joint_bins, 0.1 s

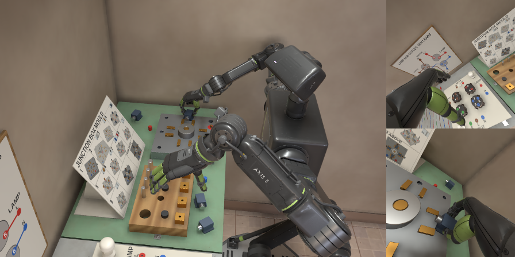R joints 66 95 -88 122 -142 43 -115, 408 -434 77, 11 -3 -99, 97 -21 11, 28, tips 15 24 124, 24 67 126, 7 67 125, -10 43 56, -22 42 51. L joints 12 114 30 102 112 -89 24, 351 389 471, 0 0 -100, -100 0 0, 96, tips 15 12 123, 21 -106 124, 4 -106 125, -13 -107 122, -28 -104 102. Torso joints 422. Base. Camera 278 1019 1173, 6 -77 -63, -99 -10 3

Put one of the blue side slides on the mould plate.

128 127 128 129 127 129 129 36 128 128 128 128 128 128 128 128 128 128 128 128 128 128 128 128 128 128 128 128 128 128 255 128 128 128 128 128 128 128 128 128 128 128 128 128 128 128 128 128 128 128
